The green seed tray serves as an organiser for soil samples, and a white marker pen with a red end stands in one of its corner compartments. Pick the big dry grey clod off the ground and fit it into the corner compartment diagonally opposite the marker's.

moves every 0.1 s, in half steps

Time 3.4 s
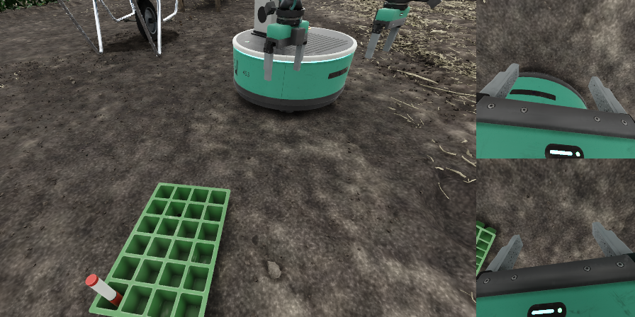C542 R532557414500600499579501561110e451460428 L619555453500600500421500439110e681509523

R500498500500500500495 L500498500
R498500486497490500500 L500498500
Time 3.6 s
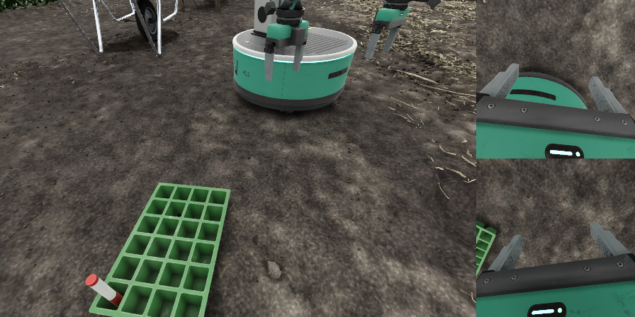C542 R532557414500600500579500561105e451460428 L619556453500600500421500439110e681509523

R495506464494472500492
R491508443492456500500
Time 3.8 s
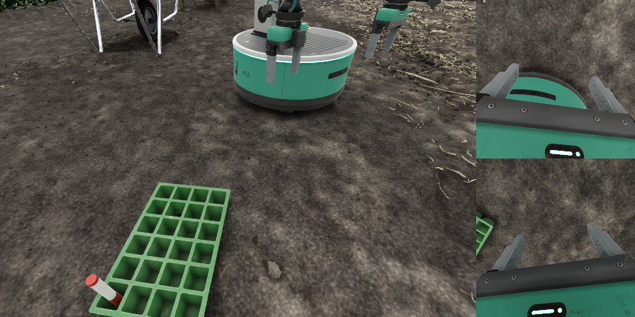C542 R532558409500600497571502571097e452460428 L619555453500600500420500439110e681509523

R489508429490446501492
R487506420487442504500
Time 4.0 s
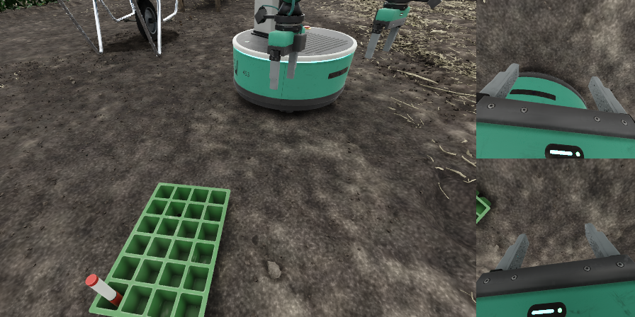C542 R530559401500600494555505583089e452460427 L619555453500600500421500439110e681509523

R486504419487440504493
R487504420487440504500
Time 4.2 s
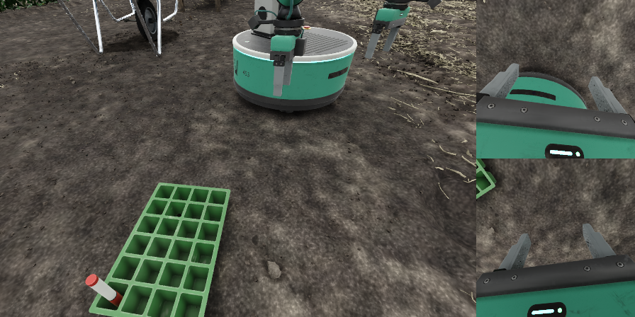C542 R529560392501599489535510593082e453460427 L619555453500600500421500439110e681509523

R487504420486442505492
R488504422487442506500
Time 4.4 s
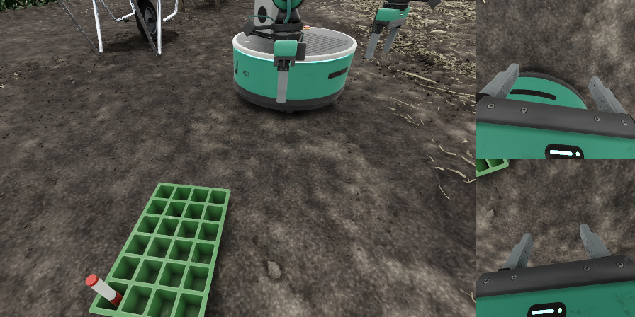C542 R528561384502599485515515598074e453461426 L619555453500600500421500439110e681509523

R488502419487442509492
R488502422485442511500
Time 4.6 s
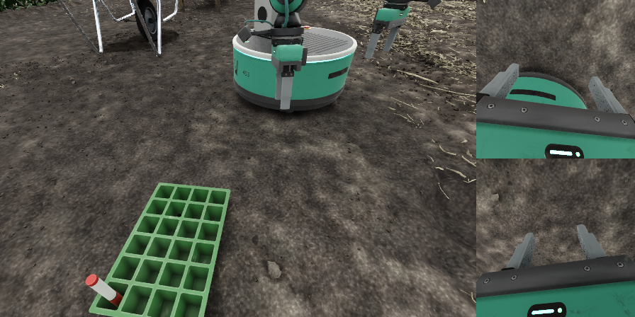C542 R527561375502598481493519598066e454462426 L619555453500600500421500439110e681509523

R487502420485442511493
R487502420487442512500
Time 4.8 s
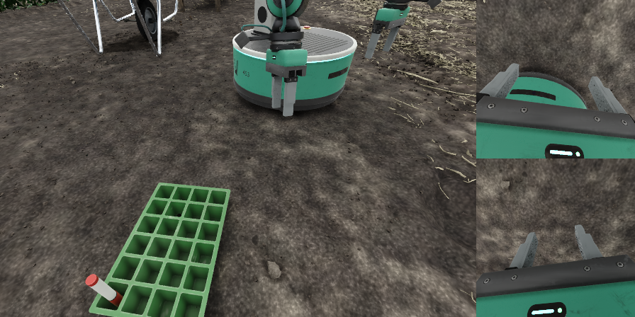C542 R525561366503597477472523593059e455464425 L619555453500600500421500439110e681509523

R487504420485442513492
R488502422485442513500
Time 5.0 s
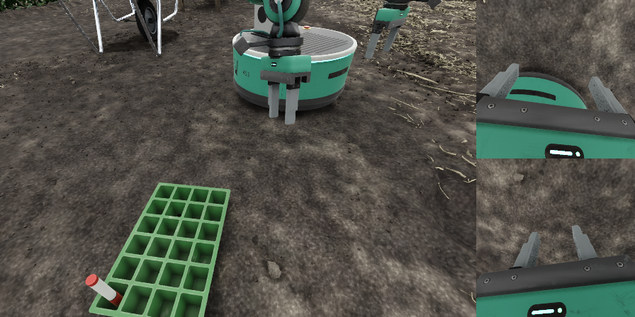C542 R524562358503596472452526584051e457466424 L619555453500600500421500439110e681509523

R487502420485442516493
R487502420486444518500
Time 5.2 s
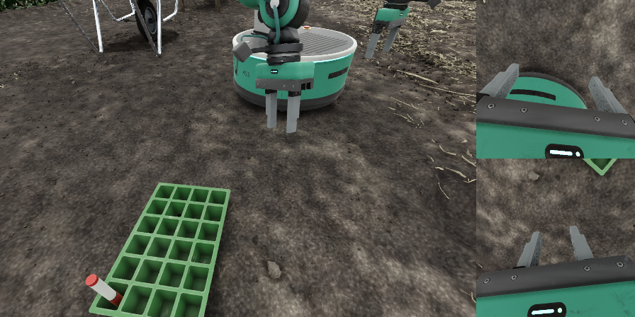C542 R522563349503595468434526571044e459468423 L619555453500600500421500439110e681509523

R488502422485444519500
R488502419485444519500
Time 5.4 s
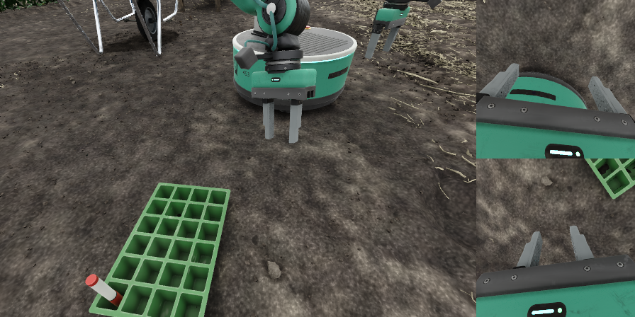C542 R521563341504593465419524554044e462470421 L619555453500600500421500439110e681509523

R487502420485446519500
R487502420485446522500
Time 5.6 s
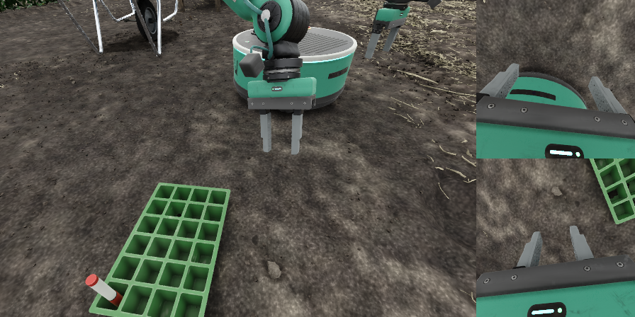C542 R520564332504592461409520536044e465472420 L619555453500600500421500439110e681509523

R488504424485446522500
R490504423485446525500
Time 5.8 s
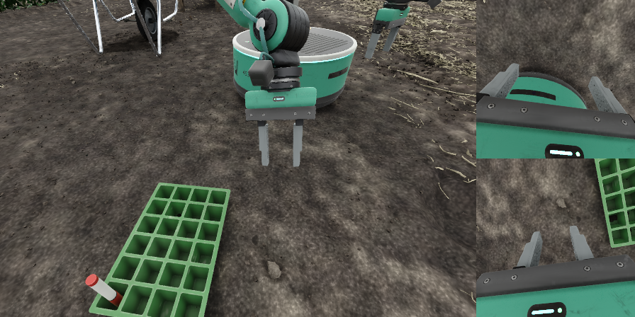C542 R519565324505590457402513516044e468475418 L619555453500600500421500439110e681509523

R488506422485446525500
R489508432486454523500
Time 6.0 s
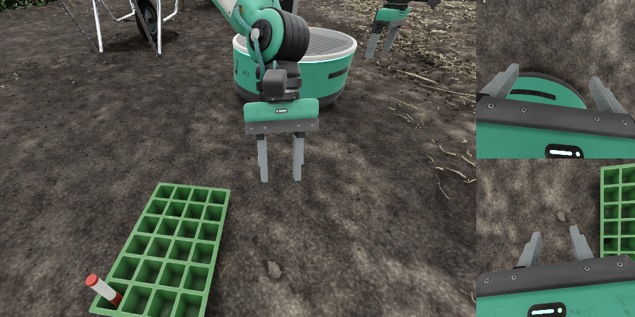C542 R517566315505588453400504497044e473477416 L619555453500600500421500439110e681509523

R490508447488464519500
R494506470492476512500
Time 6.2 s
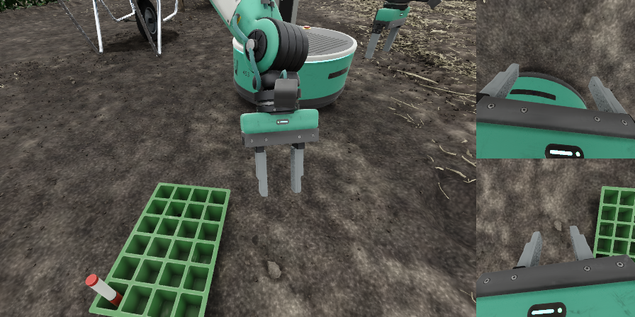C542 R516567310506587451401498485044e477479414 L619555453500600500421500439110e681509523

R498502489
hold
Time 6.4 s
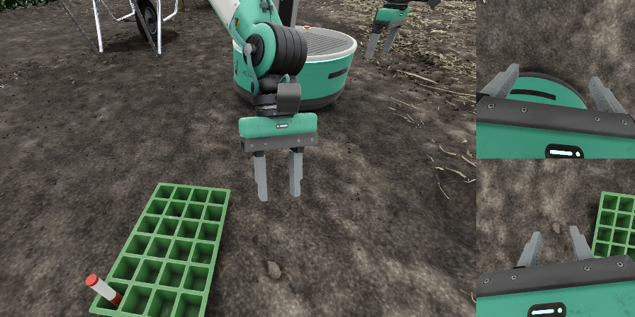C542 R516567309506587451402497483044e479480413 L619555453500600500421500439110e681509523

hold
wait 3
R501494501
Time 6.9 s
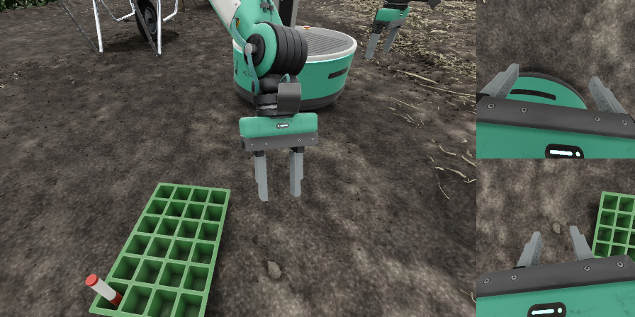C542 R516567310506587450402497483044e478480413 L619555453500600500421500439110e681509523

hold
hold
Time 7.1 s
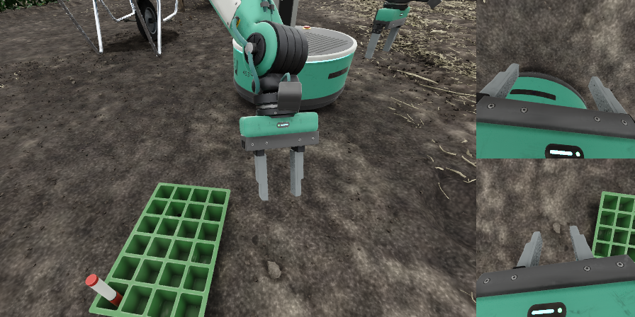C542 R517567310506587450402497483044e478480413 L619555453500600500421500439110e681509523

hold
hold
R500502503e501506499 L500506500e500508500
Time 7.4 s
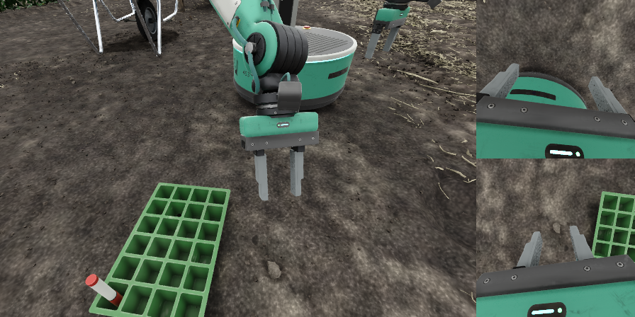C542 R517567310506587450402497483044e478480413 L619556453500600500421500439110e681509523

R500514503e501518499 L500516500e500518500
R500526500e501532499 L500528503e500530500
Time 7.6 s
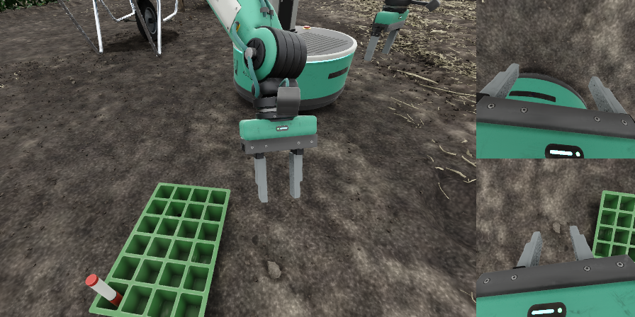C542 R516569310506587450402497483044e478481413 L619558453500600500421500439110e681511523

R500536500e504542499 L500538503e500540500
R501546501e506548500 L500548500e499546501
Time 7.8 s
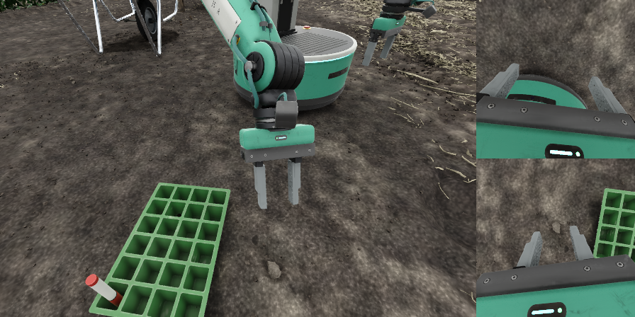C542 R516574310506587450402497483044e478485413 L619563453500600500421500439110e681515523

R501552501e508552500 L500554500e497548503
R500546500e506550500 L500546500e499544501
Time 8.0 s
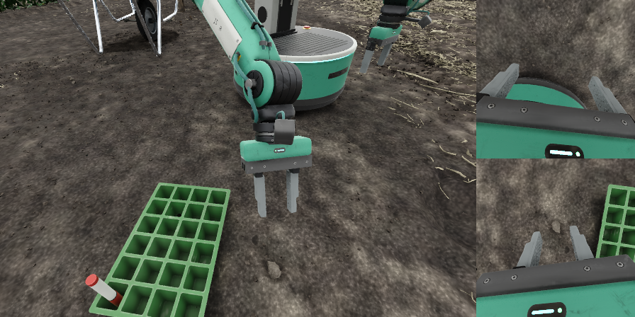C542 R517580310506587451402497483044e479491413 L619569453500600500420500439110e681520523

R499538501e503544500 L501540501e500542500
R499538501e501544499 L501540501e500542500
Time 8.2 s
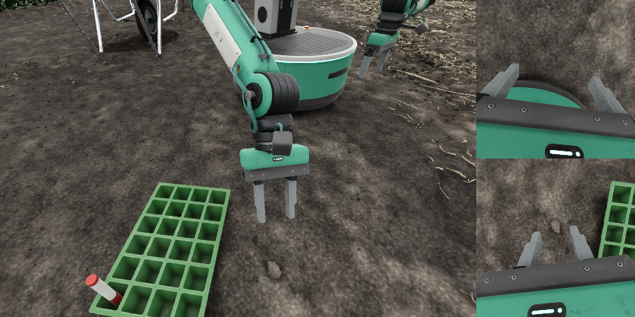C542 R516584310506587450402497483044e479495413 L619573453500600500420500439110e681525524

R500540500e503544500 L499542501e500544500
R500540500e503546500 L499542501e499544499
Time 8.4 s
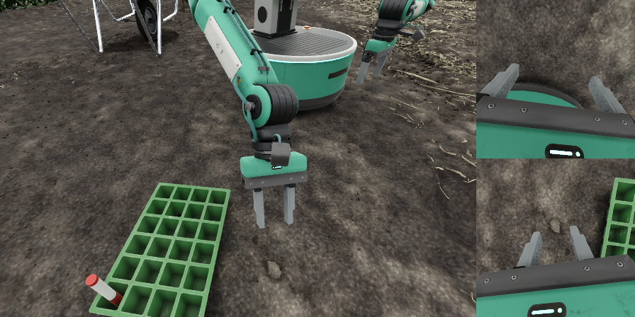C542 R517589310506587450402497483044e479500413 L619578453500600500421500439110e681529524

R500540500e503546500 L500542500e499544499
R500540503e501546501 L500542500e500544500
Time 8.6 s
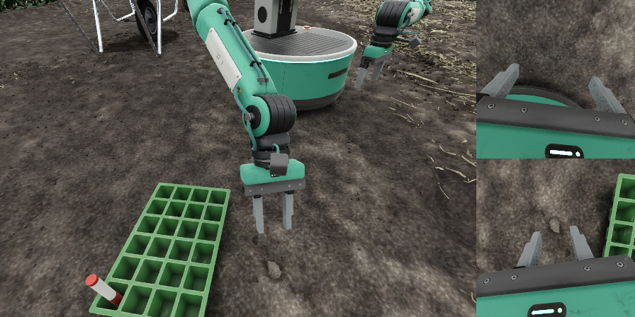C542 R516593310506587450402497483044e479504413 L619581453500600500421500439110e681534523

R501540501e503546500 L500542500e500544500
R500538500e501544499 L500540500e500542500
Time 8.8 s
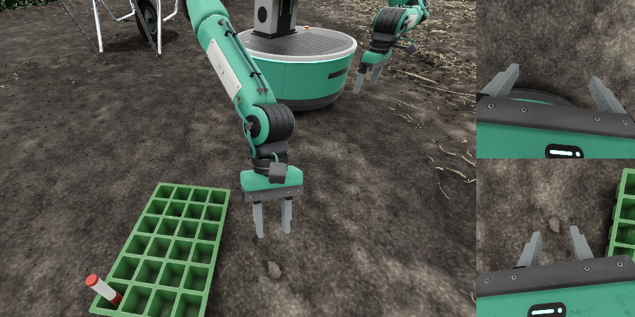C542 R517598310506587450402497483044e479509413 L619587453500600500421500439110e681538523

R500540500e503546500 L501540501e500544500
R499538501e500544500 L501540501e500544500
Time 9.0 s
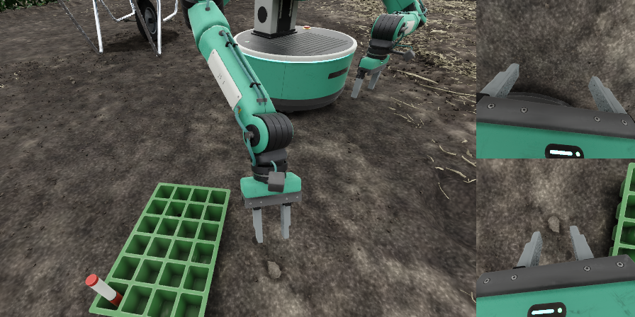C542 R516603310506587450402497483044e479514413 L619592453500600500421500439110e681543523

R499540501e503546500 L500542500e500544500
R500538500e503546500 L500542500e499544499
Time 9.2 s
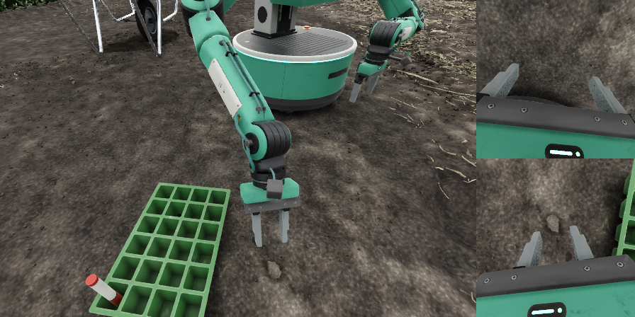C542 R516606310506587450402497483044e479518413 L619595453500600500421500439110e681548523

R501536501e500544500 L500536500e499542499
R500524500e496536498 L499526501e502538496
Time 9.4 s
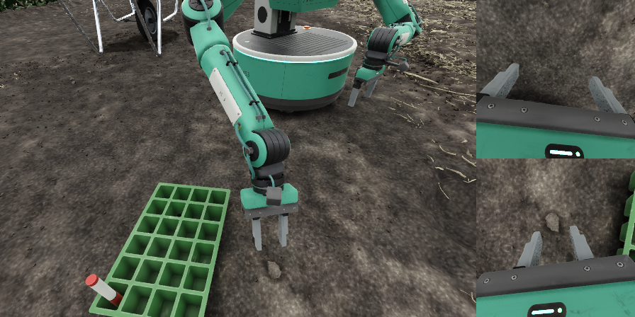C542 R516612310506587451402497483044e479523413 L619600453500600500421500439110e681552523

R500514500e497524500 L500516500e502524496
L500506500
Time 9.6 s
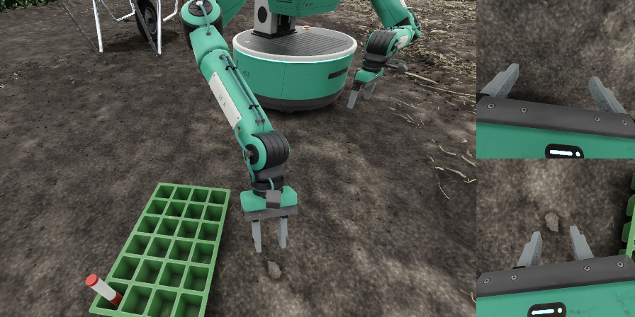C542 R516613310506587450402497483044e478525413 L619602454500600500421500439110e681555523

hold
hold
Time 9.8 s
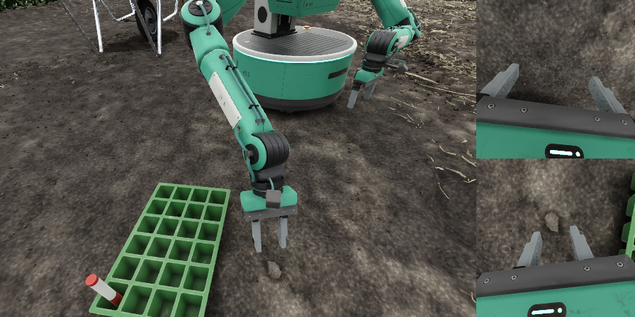C542 R516613310506587450402497483044e478525413 L619601453500600500421500439110e681555523

hold
hold
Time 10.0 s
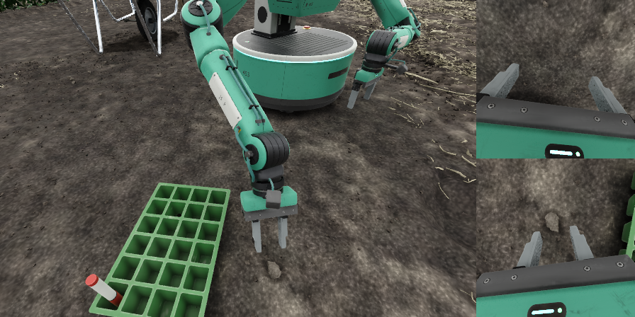C542 R516613310506587450402497483044e478525413 L619602453500600500421500439110e681555523

R509512489500500500497
R517528480503500500500
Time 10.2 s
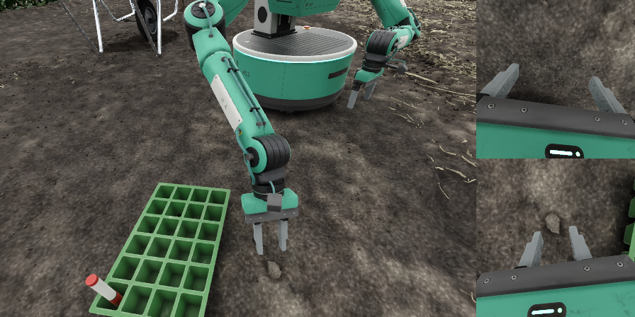C542 R518615308506587451402497483041e480526413 L619602453500600500421500439110e681555523

R514544474504500502497
R507548472
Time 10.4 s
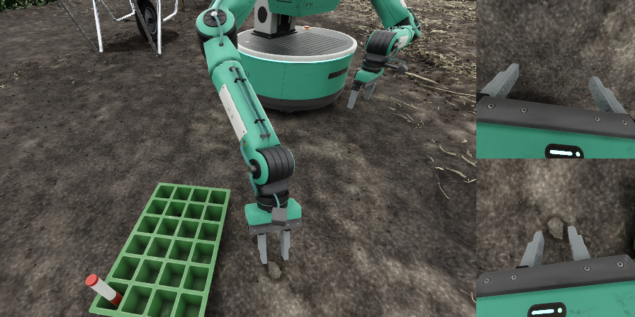C542 R519619306506588452402497483038e487530411 L619602453500600500421500439110e681555523

R504542478501500501500
R504532483500500500497
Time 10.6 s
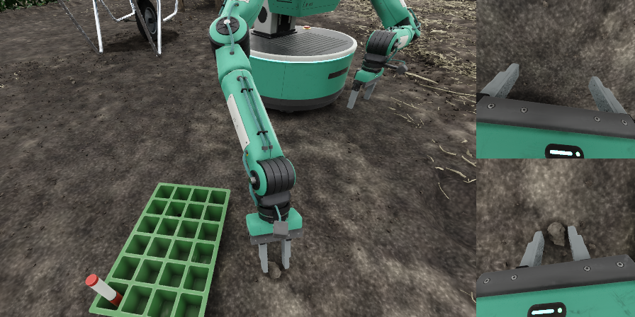C542 R519625303506588453402497483035e495534410 L619602453500600500420500439110e681555523

R499516490
R500508494499500501497
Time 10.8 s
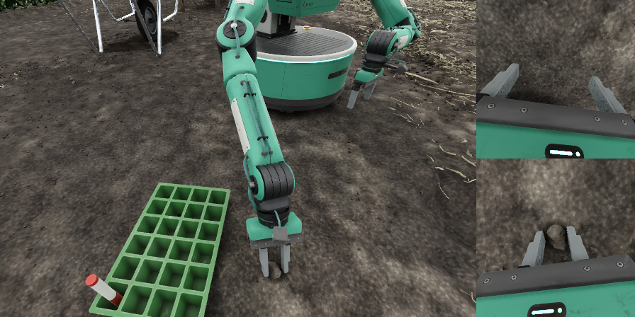C542 R519627302506588453402497483032e499536409 L619602453500600500420500439110e681555523

hold
R500498500500500500497
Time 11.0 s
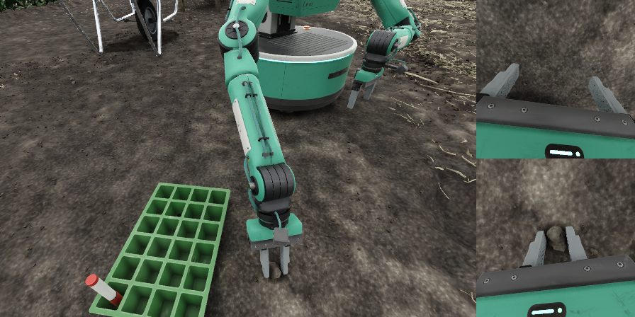C542 R519627302505588453402497482029e501536409 L619602453500600500421500439110e681555523

hold
R501498501500500500497
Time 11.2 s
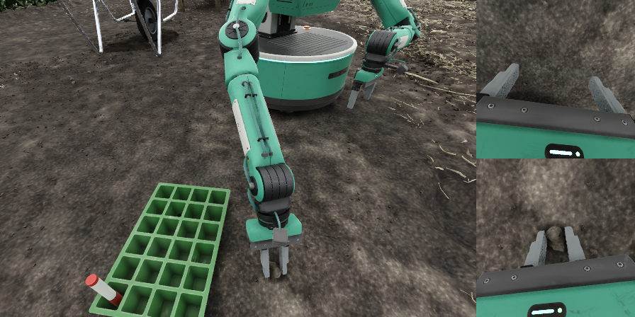C542 R519627302506588453402497482029e501536409 L619602453500600500421500439110e681555523

R501496501
hold
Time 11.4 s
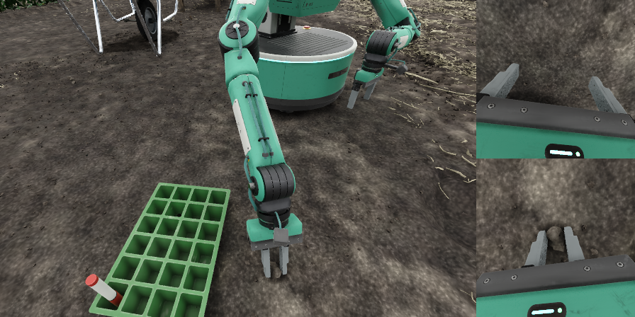C542 R519627302506588453402497482027e501536409 L619602453500600500421500439110e681555523

hold
R499480501
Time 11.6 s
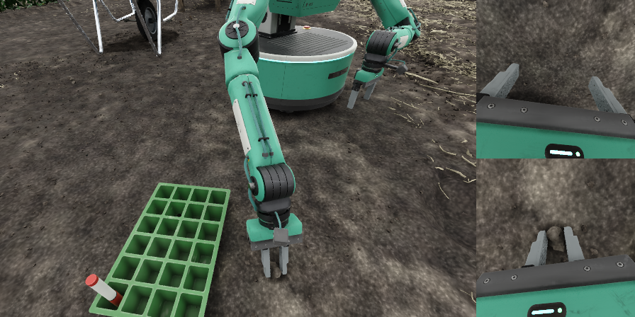C542 R519627302505588453402497482027e501536409 L619602453500600500421500439110e681555523

R497460506501500501500
R489440515507500502500
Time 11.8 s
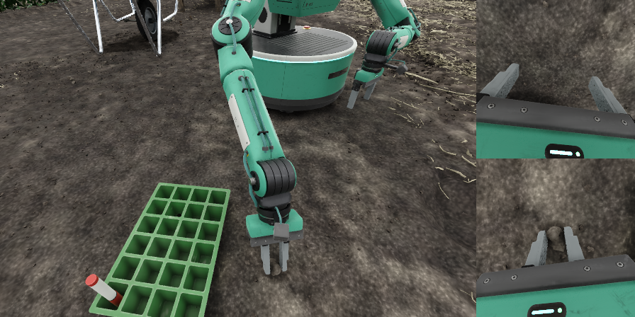C542 R519622302505589454402496483027e497534409 L619602453500600500420500439110e681555523

R482430527515500502500
R465426542521498502500
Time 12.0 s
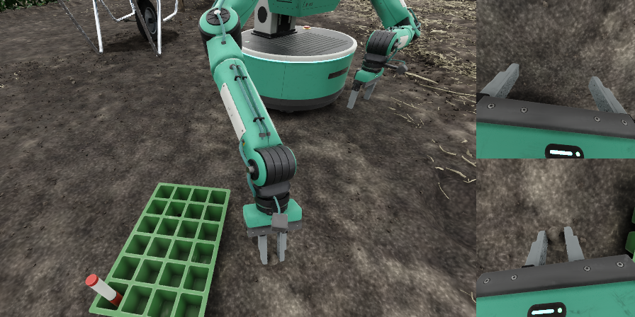C542 R516614306504591459402496482027e490529410 L619602453500600500421500439110e681555523

R456430556523498501500
R447442567523498501500
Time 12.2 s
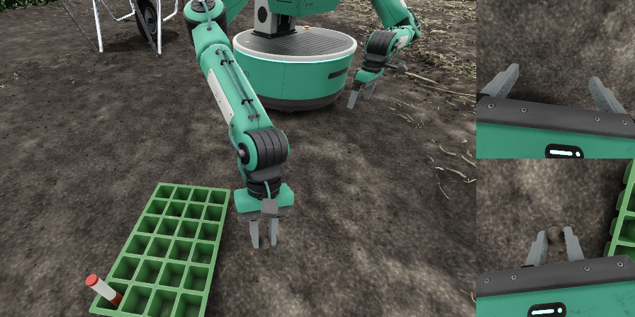C542 R513609310504594465402497481027e481524411 L619602453500600500421500439110e681555523

R443454574524498503500
R439466579524498503500
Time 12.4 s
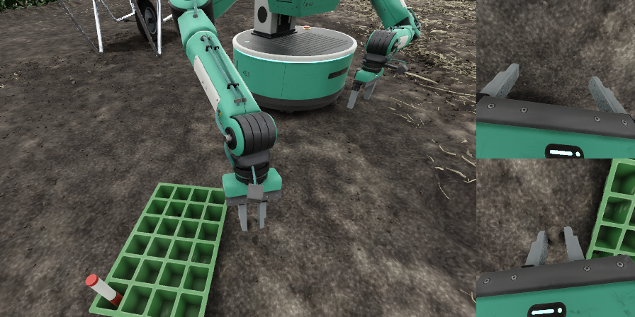C542 R505604320503597475402498480027e473519414 L619602453500600500421500439110e681555523

R437476582524496503500e441448524
R434484585524496503500
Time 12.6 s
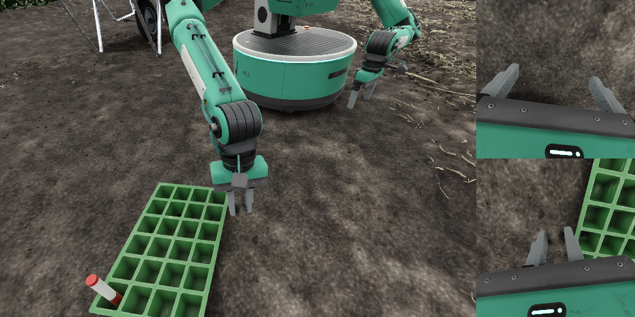C542 R498602329502599483402498479027e466513416 L619602453500600500421500439110e681555523

R435492583524498503500
R439502579523498501500
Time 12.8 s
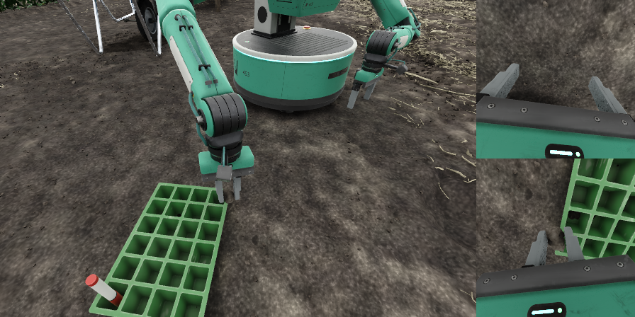C542 R492602338501600491402499478027e460508419 L619602453500600500421500439110e681555523

R447508570520498501500
R461514552514500501500
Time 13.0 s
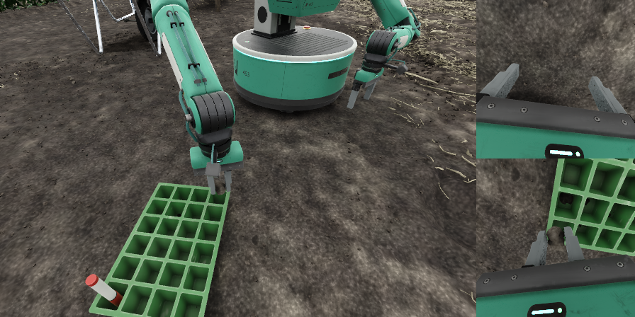C542 R486603344500600498403500477027e457505422 L619602453500600500421500439110e681555523

R473518533507500502500
R488514516
